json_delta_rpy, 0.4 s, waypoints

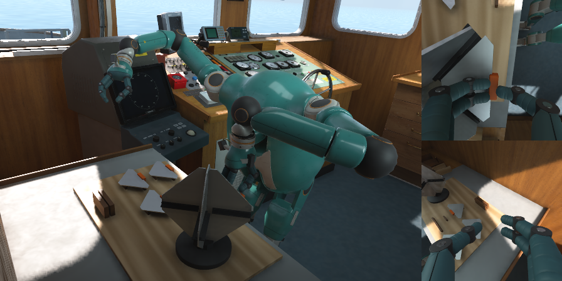R 496 -346 285, 61 48 -64, 62 -78 0, 30, tips 0 -24 146, 12 23 146, -12 23 146. L 437 205 148, -1 -1 -100, -99 12 1, 8, tips 0 15 130, 12 -10 131, -12 -10 131. Base. Camera 1001 649 625, -65 -64 -41, -72 69 5

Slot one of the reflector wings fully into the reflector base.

{"right": {"position": {"x": -0.1, "y": 0.0, "z": 0.1}, "thumb": {"thumb_x": 0.0, "thumb_y": 0.4, "thumb_z": -0.5}, "index": {"index_x": 0.0, "index_y": -0.5, "index_z": -0.1}, "middle": {"middle_x": 0.0, "middle_y": -0.5, "middle_z": 0.0}}, "left": {"position": {"x": 1.3, "y": -0.1, "z": -1.8}, "rotation": {"roll": 0.0, "pitch": -1.6, "yaw": 0.0}, "grip": 0.07, "thumb": {"thumb_x": 0.0, "thumb_y": 1.6, "thumb_z": 0.1}, "index": {"index_x": 0.0, "index_y": -1.9, "index_z": 0.0}, "middle": {"middle_x": 0.0, "middle_y": -2.0, "middle_z": 0.0}}}
